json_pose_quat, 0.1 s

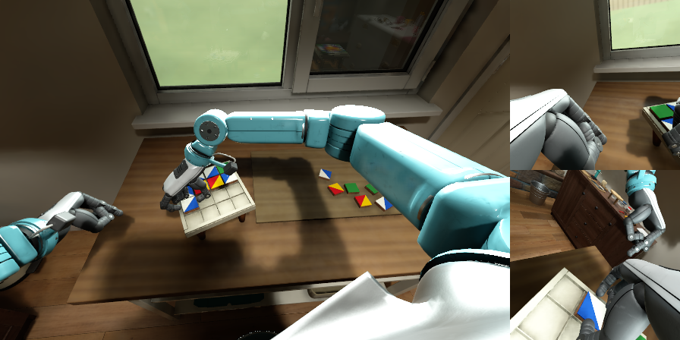R 483 -23 891, -5 -1 -100, 3 100 -1, 24, tips 17 20 107, 17 73 108, 6 44 66. L 503 127 938, 13 -54 -83, -98 -18 -4, 0, tips 21 -44 80, 18 -47 124, 6 -43 74. Base. Head -28 47. Camera 148 -37 1337, 60 -32 -73, -47 -88 0
{"right": {"position": [0.483, -0.023, 0.891], "rotation": [0.027, -0.016, -0.999, 0.005], "gripper": 0.024, "thumb": [0.017, 0.020, 0.107], "index": [0.017, 0.073, 0.108], "middle": [0.006, 0.044, 0.066]}, "left": {"position": [0.503, 0.127, 0.938], "rotation": [0.170, 0.730, -0.619, 0.235], "gripper": 0.000, "thumb": [0.021, -0.044, 0.080], "index": [0.018, -0.047, 0.124], "middle": [0.006, -0.043, 0.074]}, "base": [0.000, 0.000, 0.000], "head": [-0.487, 0.822]}

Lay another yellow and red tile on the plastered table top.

{"right": {"position": [0.481, -0.033, 0.907], "rotation": [0.027, -0.053, -0.998, 0.004], "gripper": 0.027, "thumb": [0.016, 0.018, 0.106], "index": [0.016, 0.076, 0.107], "middle": [0.006, 0.044, 0.072]}, "left": {"thumb": [0.022, -0.045, 0.081], "index": [0.018, -0.047, 0.125]}, "head": [-0.490, 0.822]}
